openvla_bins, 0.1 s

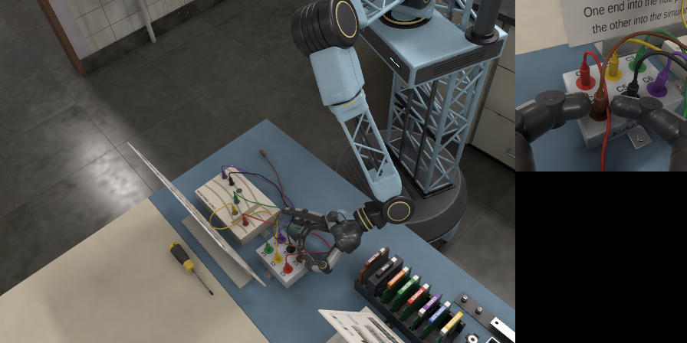R 114 219 1230, -82 51 26, -23 -71 66, 17, tips 0 -22 158, 30 124 157, 0 19 160, -30 124 158. Base. Camera 1157, -13 -63 -77

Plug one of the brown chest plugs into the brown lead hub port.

127 129 127 131 134 122 30 128 128 128 128 128 128 128 128 128 128 128 128 128 128 128
